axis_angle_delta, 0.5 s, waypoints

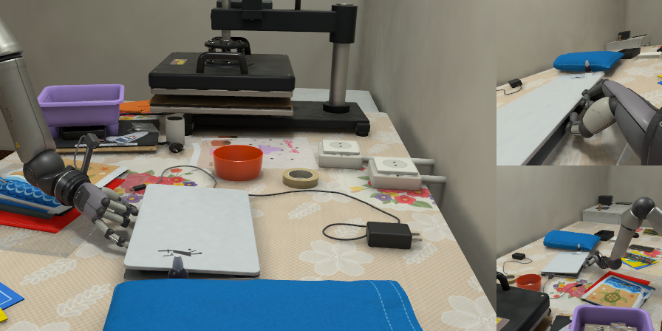R 371 -602 29, 77 -44 -47, -43 -89 12, 0, tips 13 22 91, 17 32 57, 5 37 62, -18 107 93. Camera 5 -1340 430, 59 72 -35, 78 -63 2

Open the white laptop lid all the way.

position: 0.5 -0.4 -0.7; rotation: -0.76 0.65 0.00 7.3; gripper: 0.0; thumb: 0.2 0.2 -0.1; index: 0.0 -0.1 0.0; middle: 0.0 0.0 0.0; ring: 1.4 0.8 -0.5
